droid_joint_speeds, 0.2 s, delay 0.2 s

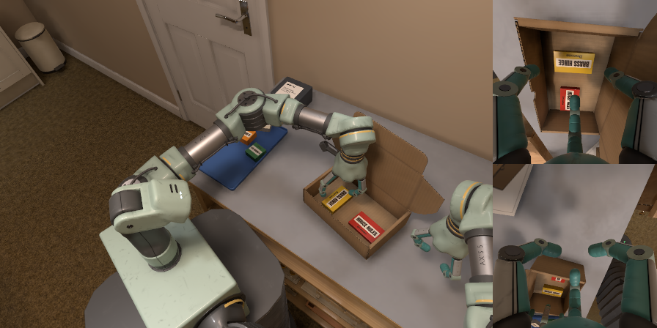R joints 110 47 -103 89 -114 113 12, 531 -312 136, 0 0 -100, -99 16 0, 44, tips 0 -30 132, 26 15 133, -26 15 133. L joints 98 6 -90 76 -120 114 68, 529 -25 102, -1 1 -100, 82 57 0, 80, tips 0 58 147, 58 -34 147, -17 -10 146. Torso joints 246. Base. Camera 62 -367 978, 27 55 -79, 79 -59 -14

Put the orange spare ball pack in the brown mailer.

[0.01, -0.01, 0.00, 0.00, 0.00, 0.01, 0.00, 0.69, 0.000, 0.000, 0.000, 0.000, 0.000, 0.000, 0.000, 0.000, 0.000, 0.07, 0.50, 0.07, 0.52, 0.02, 0.07, -0.25, 0.35, 0.000, -0.014, 0.000, -0.052, 0.033, 0.002, -0.155, -0.091, 0.000, -0.002, 0.000, 0.000, 0.00]
